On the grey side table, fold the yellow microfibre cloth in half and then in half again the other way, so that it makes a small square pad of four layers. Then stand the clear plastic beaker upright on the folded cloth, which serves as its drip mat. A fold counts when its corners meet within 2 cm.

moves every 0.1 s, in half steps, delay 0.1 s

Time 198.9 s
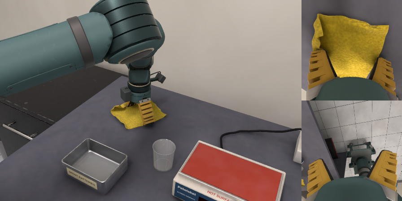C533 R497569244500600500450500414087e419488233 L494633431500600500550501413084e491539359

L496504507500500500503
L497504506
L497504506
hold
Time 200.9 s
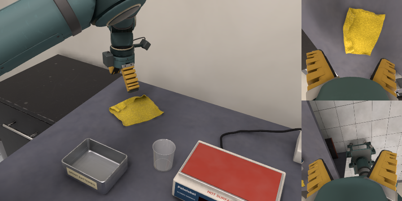C533 R497569244500600500450500414087e419488233 L482609438500600500550500413087e485524362

L501500501499500499500
L500502500500498500480
L501516493501492501500
L504534482503484503460
L507544476503480503460
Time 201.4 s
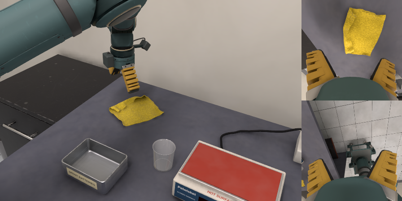C533 R497569244500600500450500414087e419488233 L482611437499600501553501415087e486526360

L506548475504478501460
L506550475504476501460
L504548476504476504460
L504546482503482503465
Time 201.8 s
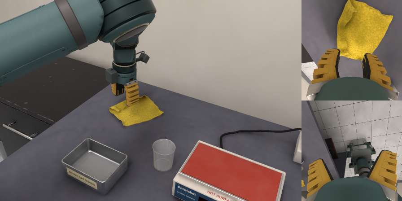C533 R497569244500600500450500414087e419488233 L484621432497600503567504426046e490532356

L503542489501490501500
L501538496
L500534500500500500507
L497520503499500499500
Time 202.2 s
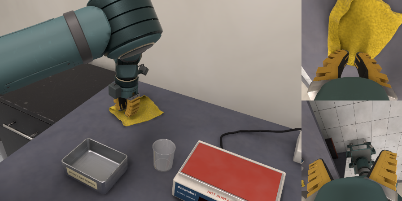C533 R497569244500600500450500414087e419488233 L484630430496600504571506430015e491537357

L494506506497500497514
L493502507
L493502507499500499519
L494504506
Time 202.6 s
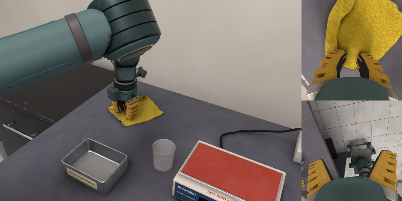C533 R497569244500600500450500414087e419488233 L483631431497600503572504430036e491537359

L493504507499500499503
L493504507
L493504507500500500504
L493504507
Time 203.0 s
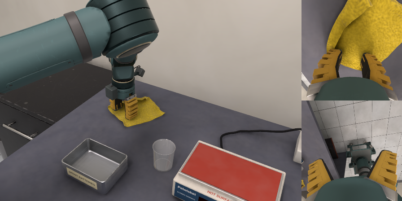C533 R497569244500600500450500414087e419488233 L482631432499600502572502430048e490537361

L493504507500502500504
L493504507
L493504507500500500503
L493504507
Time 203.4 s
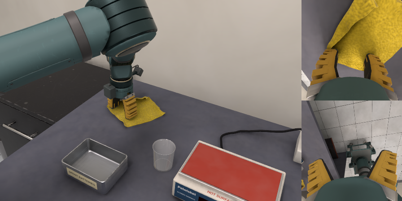C533 R497569244500600500450500414087e419488233 L480631434499600501571502430059e489537363

L493504507500500500504
L493504507
L493504507500500500503
L493504507
